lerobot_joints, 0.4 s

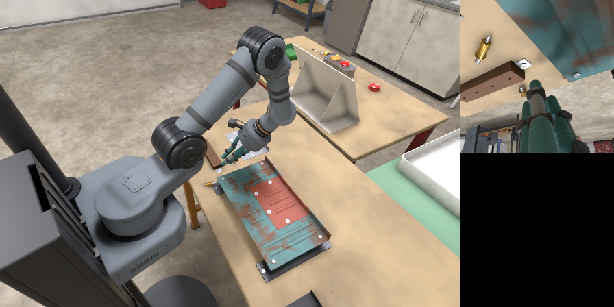R joints -10 13 48 115 17 57 -42, 436 134 89, -39 42 -82, -16 -91 -39, 21. Torso joints 879. Base. Camera 28 -405 802, 44 55 -71, 78 -62 -1
{"j1.pos": -10.1, "j2.pos": 13.3, "j3.pos": 48.1, "j4.pos": 114.9, "j5.pos": 17.0, "j6.pos": 57.1, "j7.pos": -42.3, "grip.pos": 16, "t1.pos": 879.0, "forward.pos": 0.0, "left.pos": 0.0, "turn_left.pos": 0.0}

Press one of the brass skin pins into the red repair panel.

{"j1.pos": -11.8, "j2.pos": 10.5, "j3.pos": 51.8, "j4.pos": 114.0, "j5.pos": 22.0, "j6.pos": 60.6, "j7.pos": -75.1, "grip.pos": 16, "t1.pos": 878.9, "forward.pos": 0.0, "left.pos": -0.2, "turn_left.pos": 0.0}
